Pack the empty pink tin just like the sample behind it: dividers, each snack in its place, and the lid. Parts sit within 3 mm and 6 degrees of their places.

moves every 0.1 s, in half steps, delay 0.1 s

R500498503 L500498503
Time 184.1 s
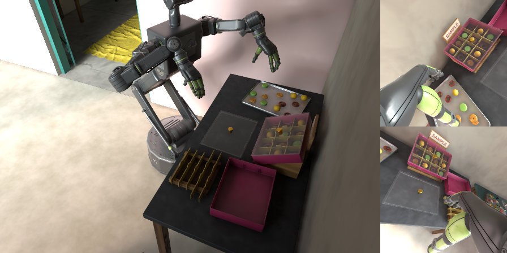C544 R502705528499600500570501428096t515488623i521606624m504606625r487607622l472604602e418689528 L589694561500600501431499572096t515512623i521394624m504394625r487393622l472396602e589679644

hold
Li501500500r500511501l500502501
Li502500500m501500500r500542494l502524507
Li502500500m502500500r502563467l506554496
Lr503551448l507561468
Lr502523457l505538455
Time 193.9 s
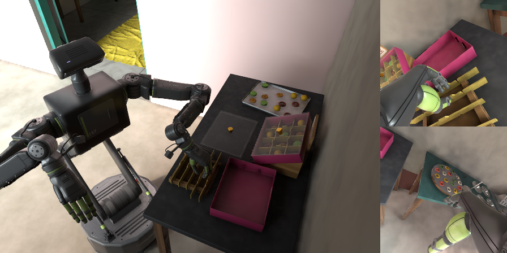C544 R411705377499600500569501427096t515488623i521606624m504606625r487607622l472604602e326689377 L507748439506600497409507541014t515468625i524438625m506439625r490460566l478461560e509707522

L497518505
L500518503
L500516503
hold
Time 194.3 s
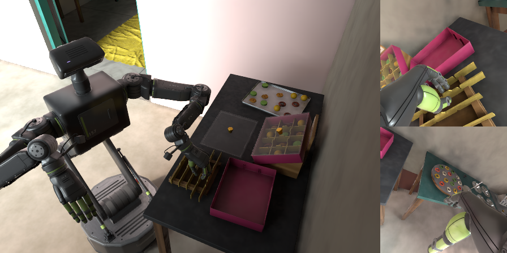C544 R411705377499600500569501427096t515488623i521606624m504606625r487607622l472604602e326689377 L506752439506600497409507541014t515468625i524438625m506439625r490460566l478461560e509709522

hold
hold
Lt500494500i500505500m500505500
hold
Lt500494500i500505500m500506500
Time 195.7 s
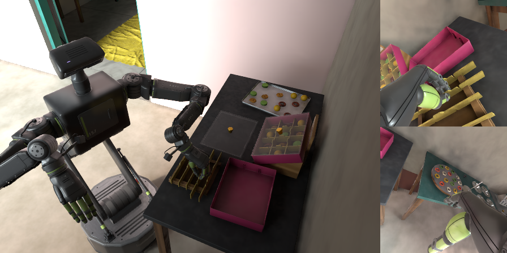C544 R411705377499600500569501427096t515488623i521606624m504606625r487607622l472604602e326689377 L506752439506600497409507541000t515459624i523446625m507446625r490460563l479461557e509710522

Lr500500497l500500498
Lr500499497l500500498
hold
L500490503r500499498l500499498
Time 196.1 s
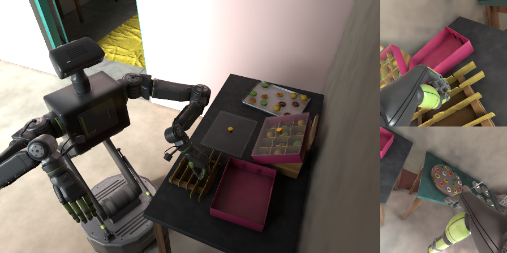C544 R411705377499600500569501427096t515488623i521606624m504606625r487607622l472604602e326689377 L506752439506600497409507541000t515460624i524446625m506446626r490460559l479460554e509710522

L500474503
L498458501
L498448501r500499498l500499499
L503448498
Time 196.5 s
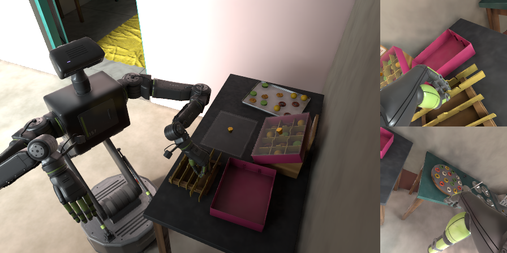C544 R411705377499600500569501427096t515488623i521606624m504606625r487607622l472604602e326689377 L506747439506600497409507541000t515460624i524446625m506446626r490459558l478459552e509708522

L512456493
L528462483r499499499e500480487
L547468469499498498500e500476480
L559472459
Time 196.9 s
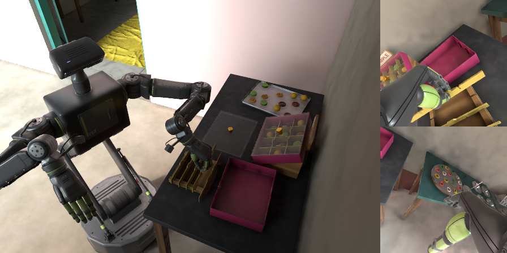C544 R411705377499600500569501427096t515488623i521606624m504606625r487607622l472604602e326689377 L511737436506600497409507541000t515460624i524446625m506446626r490458556l478458551e509702519

L564474458500496500500
L560480460499496498500
L556490461
L558498460500498497500
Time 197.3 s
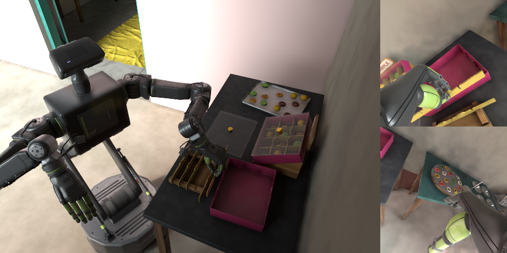C544 R411705377499600500569501427096t515488623i521606624m504606625r487607622l472604602e326689377 L523733428506600498408507539000t515460624i524446625m506446626r489458556l478458551e509700513

L565502457500496497500
L565510457
L553516464499498498500
L536518477e492500476
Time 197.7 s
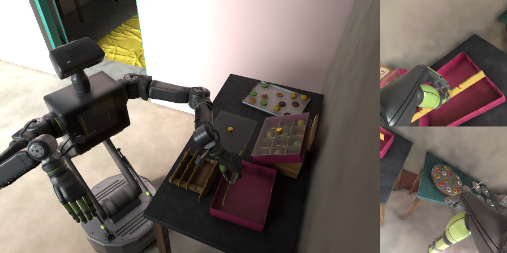C544 R411705377499600500569501427096t515488623i521606624m504606625r487607622l472604602e326689377 L539735417507600498407507537000t515460624i524446625m506446626r489458556l478458551e506701502

L515520490
L504514499
hold
L500500503499498498500
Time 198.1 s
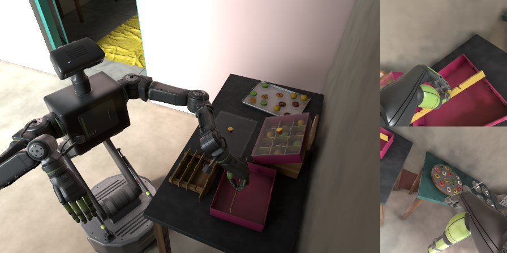C544 R411705377499600500569501427096t515488623i521606624m504606625r487607622l472604602e326689377 L542738415507600498407507537000t515460624i524446625m506446626r489458556l478458551e505701501

hold
hold
L493502508500502503500
L490506513499502506500
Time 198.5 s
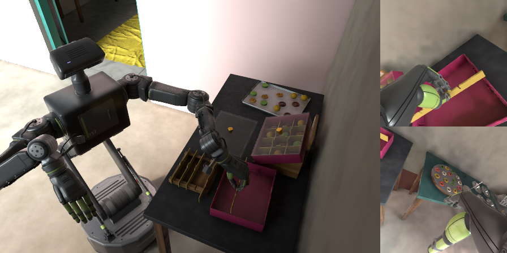C544 R411705377499600500569501427096t515488623i521606624m504606625r487607622l472604602e326689377 L542739415507600498407508536000t515460624i524446625m506446626r489458556l478458551e505701501

L494508512501502504500
L499510508
L499512506
L498512504
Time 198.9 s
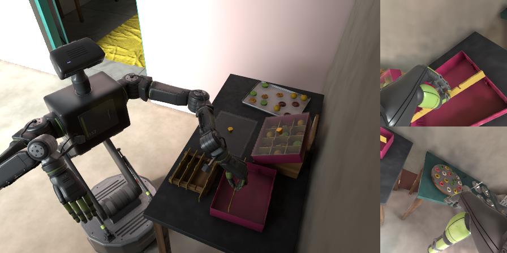C544 R411705377499600500569501427096t515488623i521606624m504606625r487607622l472604602e326689377 L541741417505600498407505537000t515460624i524446625m506446626r489458556l478458551e506703503

L500512503
L498510501
hold
hold
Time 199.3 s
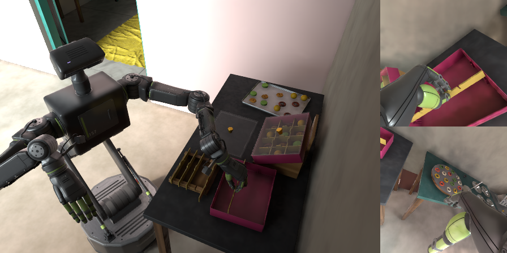C544 R411705377499600500569501427096t515488623i521606624m504606625r487607622l472604602e326689377 L541744417505600498407505537000t515460624i524446625m506446626r489458556l478458551e506704503

hold
L501502502503500500500
L501506502t502488496i498506498r500499500
L500508500502500499500
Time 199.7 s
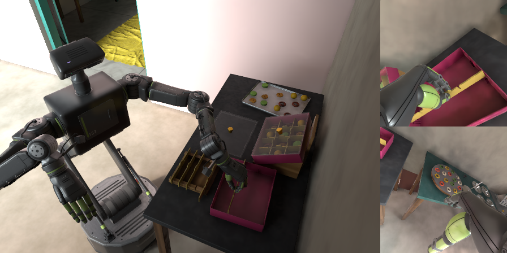C544 R411705377499600500569501427096t515488623i521606624m504606625r487607622l472604602e326689377 L541745417505600499407504538000t515460624i524446626m506446626r490457556l478458551e506704503

L498510501502500499500
L498510501503500500500
L498510501503500500500
L500510503502500499500
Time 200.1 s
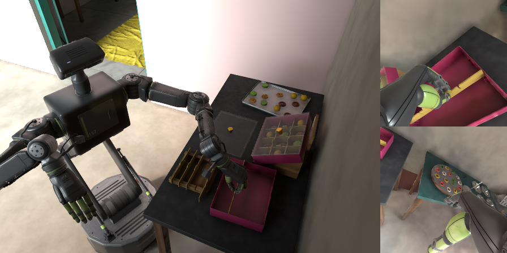C544 R411705377499600500569501427096t515488623i521606624m504606625r487607622l472604602e326689377 L541746416505600501407505538000t515460624i524446626m506447626r490457556l478458551e505705502

L500510503
hold
hold
L500504503
